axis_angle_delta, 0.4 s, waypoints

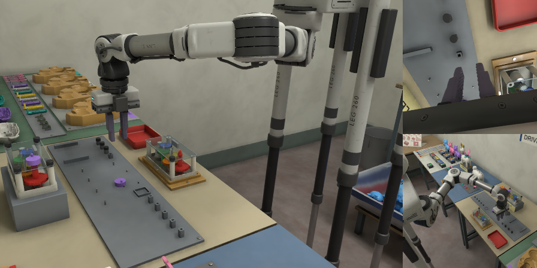R 719 -113 68, 0 1 -100, -100 0 0, 22. Base. Camera 1036 792 457, -50 -78 -38, -85 53 3

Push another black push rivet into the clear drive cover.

position: 1.8 -4.8 -2.8; rotation: -0.74 -0.66 -0.13 0.5
base: 0.0 0.0 0.0
